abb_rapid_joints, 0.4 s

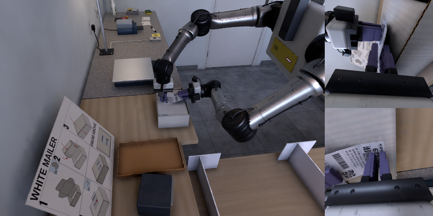R joints 86 8 -114 64 97 -66 -38, 606 -24 93, 0 0 -100, 100 7 0, 8. L joints 49 12 -95 97 -31 -92 7, 515 -31 102, 98 6 -17, -17 -1 -98, 9. Torso joints 487. Camera 615 823 741, -1 -76 -65, -100 1 0
T_ROB_R: MoveAbsJ [85.5,7.6,-113.7,64.4,96.8,-66.1,-38.0], vmax, fine, tool0;
T_ROB_R: g_MoveTo 7.7;
T_ROB_L: MoveAbsJ [49.4,11.7,-95.3,97.3,-31.1,-92.5,7.3], vmax, fine, tool0;
T_ROB_L: g_MoveTo 8.8;
Set_torso [487.3];

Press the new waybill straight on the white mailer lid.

T_ROB_R: MoveAbsJ [85.1,7.5,-113.9,64.0,96.8,-65.9,-38.1], vmax, fine, tool0;
T_ROB_R: g_MoveTo 9.2;
T_ROB_L: MoveAbsJ [49.4,12.1,-96.6,100.4,-31.4,-95.5,7.0], vmax, fine, tool0;
T_ROB_L: g_MoveTo 11.9;
